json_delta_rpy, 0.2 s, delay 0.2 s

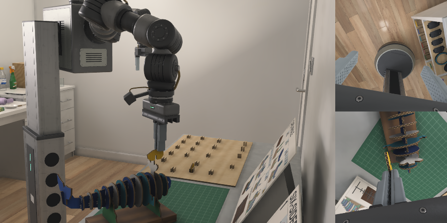R -59 -807 229, 0 0 -100, 3 100 0, 3. L 500 168 333, 0 0 -100, 0 -100 0, 110. Base. Camera -604 -1583 515, 58 79 -20, 81 -59 3

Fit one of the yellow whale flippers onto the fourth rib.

{"right": {"position": {"x": -0.5, "y": -0.3, "z": -33.5}, "rotation": {"roll": 0.0, "pitch": 0.0, "yaw": -0.2}, "grip": 0.00}}
